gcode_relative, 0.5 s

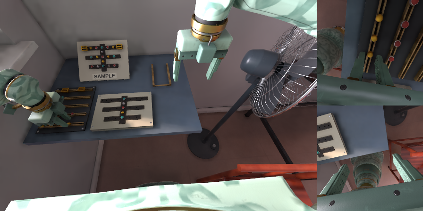R 421 -127 242, 0 0 -100, 0 -100 0, 90. L 411 354 40, 1 -1 -100, 100 -1 1, 22. Base. Camera 148 -5 505, 55 -4 -83, -8 -100 0

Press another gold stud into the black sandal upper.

T2 G91 G1 X0.1 Y0.3 Z-12.0 A0.0 B0.1 C0.2 S21.6
